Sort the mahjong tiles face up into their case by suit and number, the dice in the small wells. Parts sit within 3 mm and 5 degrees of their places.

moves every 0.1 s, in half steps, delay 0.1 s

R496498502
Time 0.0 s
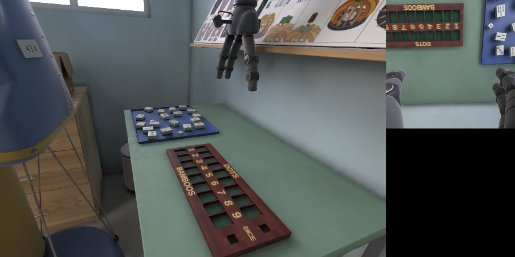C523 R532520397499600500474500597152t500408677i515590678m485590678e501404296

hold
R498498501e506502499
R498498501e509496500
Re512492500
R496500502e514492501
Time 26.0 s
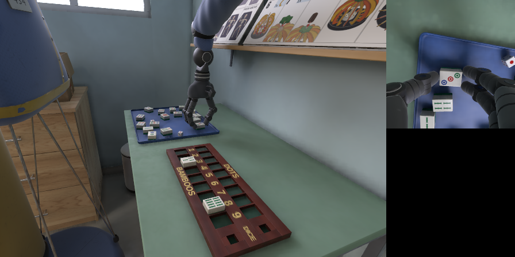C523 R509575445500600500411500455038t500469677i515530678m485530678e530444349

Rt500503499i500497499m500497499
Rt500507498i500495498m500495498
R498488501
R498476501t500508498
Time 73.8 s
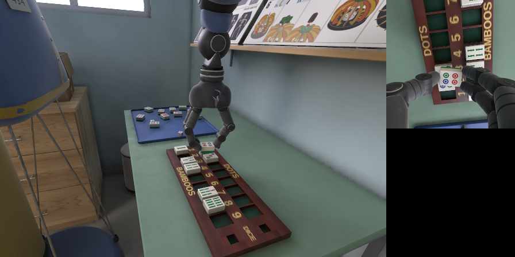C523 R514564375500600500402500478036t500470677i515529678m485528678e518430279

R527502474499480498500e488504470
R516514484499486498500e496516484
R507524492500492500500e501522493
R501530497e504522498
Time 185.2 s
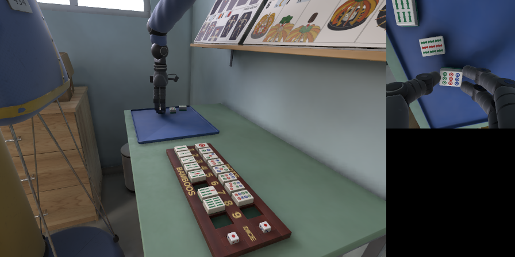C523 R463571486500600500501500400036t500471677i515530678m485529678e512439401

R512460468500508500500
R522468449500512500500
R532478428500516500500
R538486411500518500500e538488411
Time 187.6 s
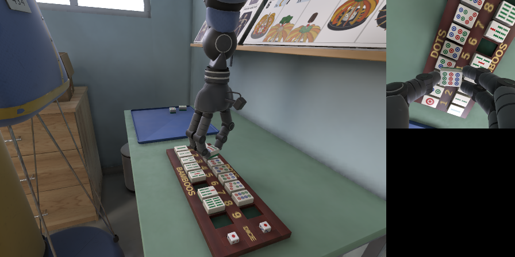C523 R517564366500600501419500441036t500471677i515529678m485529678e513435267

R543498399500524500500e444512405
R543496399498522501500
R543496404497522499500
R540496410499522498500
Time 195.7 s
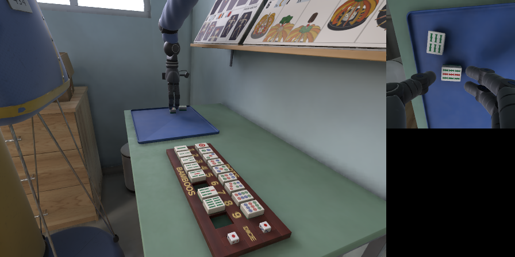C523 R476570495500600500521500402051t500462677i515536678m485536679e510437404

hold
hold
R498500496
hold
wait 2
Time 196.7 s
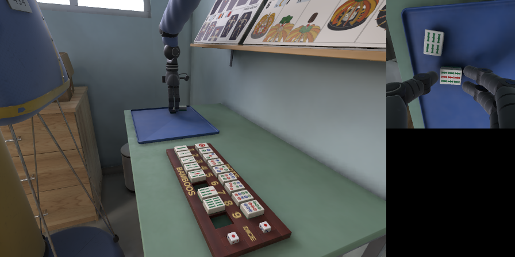C523 R476575495500600500521500402040t500468677i515531678m485531678e510441404

R497500499t500506500i500494500m500494500
Rt500502500i500499500m500499500
Rt500504498i500498499m500497499
Rt500508497i500496498m500495498
R498490501
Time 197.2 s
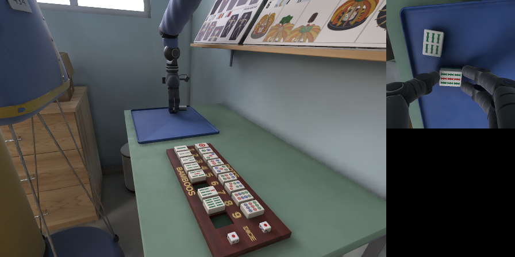C523 R476575495500600500521500402037t500470677i515529678m485529679e510441404

R497476499i500494498
R501462493500502500500
R502458483500504500500i500495499m500494499
R506460465500508500500
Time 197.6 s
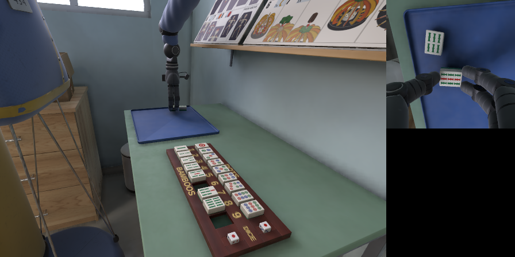C523 R476570494500600500520500402036t500471677i515529678m485529678e511437402

R511468449500512500500
R517478427498518501500
R520486412498522501500
R522492399500524500500
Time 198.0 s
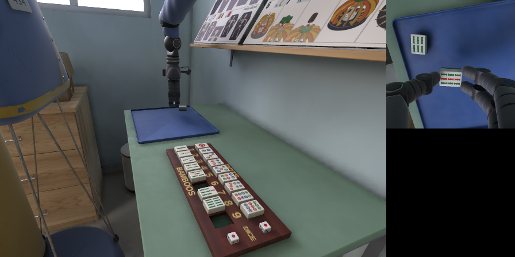C523 R478565484501600500512500401036t500471677i515529678m485529678e515434393

R522494395500524500500e539496399
R524496394498524501500e534496399
R525498395498526501500e530498400
R523500396498526501500e525502400
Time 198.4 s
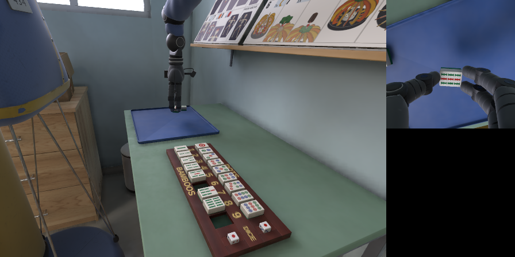C523 R484563462501600501494501400036t500471677i515529678m485529678e523433372

R522498397498526501500e522502397
R522498397498524501500e518502395
R523498396498524501500e514502392
R522498395498526501500e509504391
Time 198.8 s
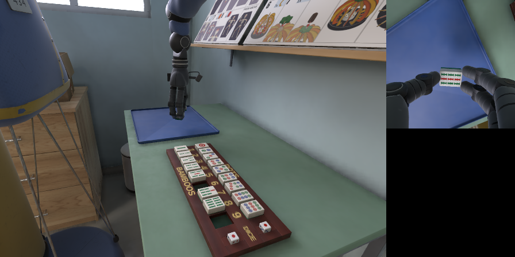C523 R489563440500600501475501403036t500471677i515529678m485529678e528433349

R522498395498526501500e503502389
R523500396498526501500
R524498398497526499500
R523498396497526499500
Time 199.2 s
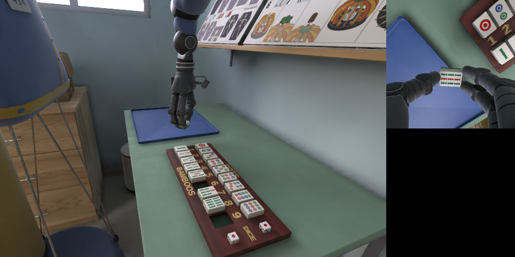C523 R494564417500600501457501410036t500471677i515529678m485529678e529433325

R522498397498524501500e483502382
R522498395498524501500e477500378
R522496395499526498500e470502378
R523496396499526498500e464508376
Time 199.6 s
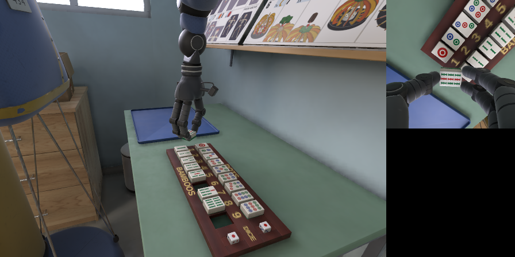C523 R500564391500600501439500421036t500471677i515529678m485529678e524433293

R523498396498526501500e459508379
R523498396498524501500e453508384
R523498396498524501500e447510385
R522496397499526498500e441512387
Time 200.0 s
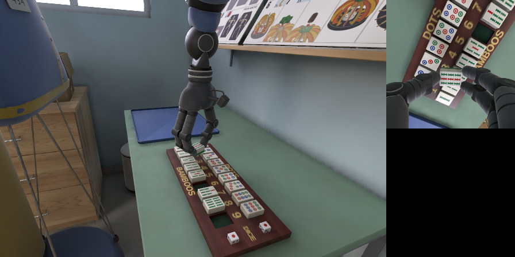C523 R505564369500600501425500433036t500471677i515529678m485529678e514435267

R523498396499526498500e435516389
R522498395498526501500e430518388
R523496396498526501500e428518400
R522496402497524499500e428518405
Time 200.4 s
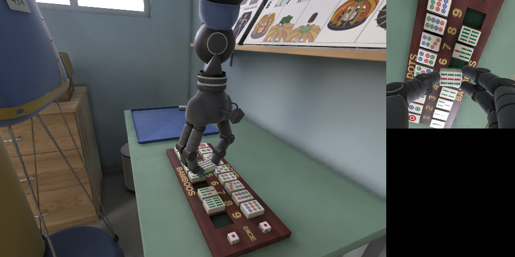C523 R510564349500600501415500447036t500471677i515529678m485529678e503437249

R518498408497522499500e431520415
R516500421499520498500e438518431
R514506438499516498500
R509516461497510499500
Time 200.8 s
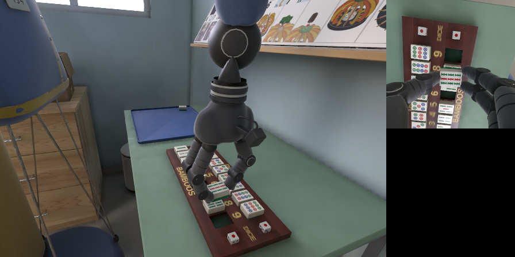C523 R515564329500600501408500462036t500471677i515529678m485529678e488440232

R503524480
R501528493
R499526498
R498516501500502500500
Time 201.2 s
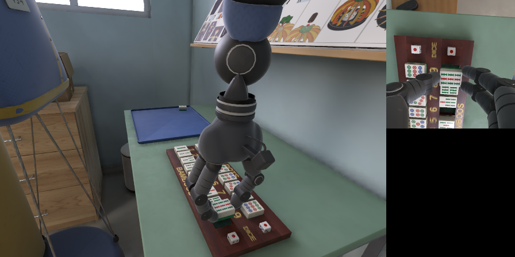C523 R516569323500600500406500466036t500471677i515529678m485529678e485444228

hold
R496496502
hold
hold
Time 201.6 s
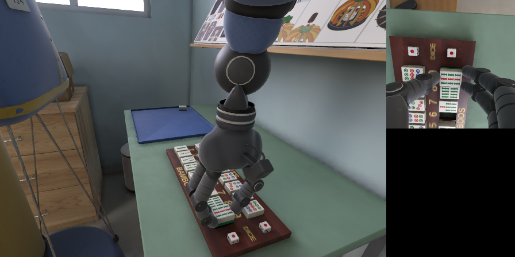C523 R516571323500600500406500467036t500471677i515529678m485529678e485445229

hold
R499496503
hold
R497496504
hold
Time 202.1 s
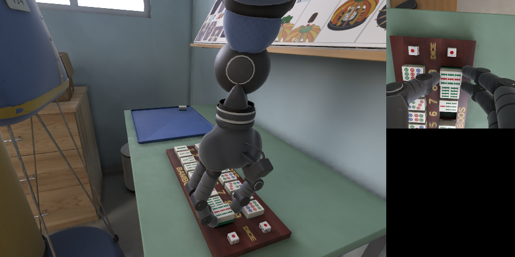C523 R516571323500600500406500467036t500471677i515529678m485529678e486445229

hold
hold
R498500501
R498502501
R498504501500498500500
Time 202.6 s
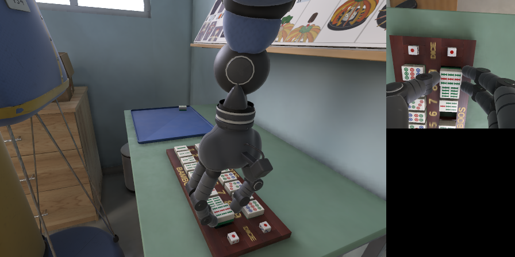C523 R516572323500600500406500467036t500471677i515529678m485529678e486445229

R498506501
R498508501
R498506501
R498502501
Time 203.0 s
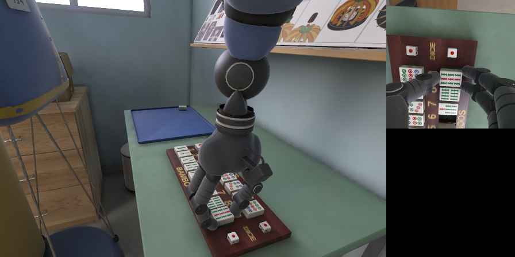C523 R516574323499600500406499466036t500471677i515529678m485529678e486446229

hold
hold
Rt500505499i500496499m500495498
Rt500502500i500499500m500498500
Rt500499500i500501500m500501500
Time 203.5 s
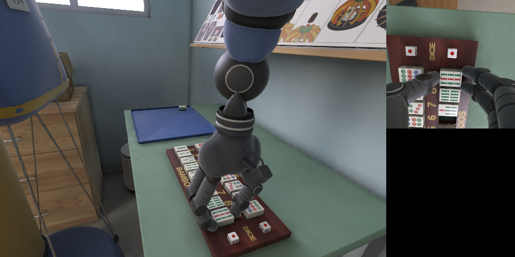C523 R516574323500600500406500466036t500470677i515529678m485529678e486446229

Rt500498500i500502500m500503500
Rt500497500i500504500m500504500
Rt500496500i500505500m500504500
Rt500494500i500505500m500505500
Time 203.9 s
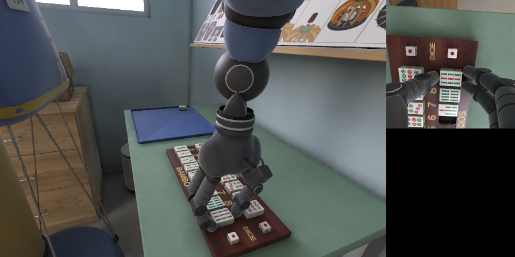C523 R516574323500600500406500466042t500468677i515532678m485532679e486446229

hold
hold
hold
R498494501
R496482502
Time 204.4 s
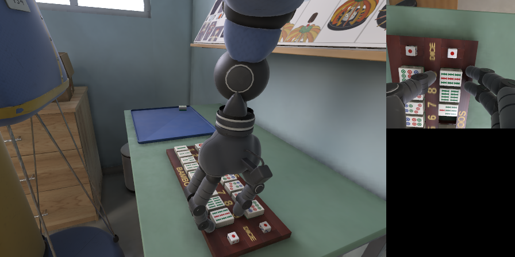C523 R516574323500600500406500466051t500462677i515536678m485536679e486446229

R497470504e493486495
R494466515
R492468532500502500500
R490474553
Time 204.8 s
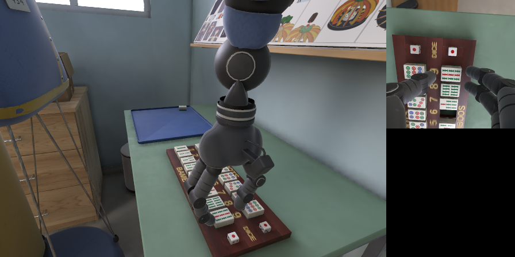C523 R516568325500600500406500466051t500462677i515536678m485536679e487443230

R488480575500502500500
R484488593500504500500e563480575
R481494604500504500500
R481496608500504500500
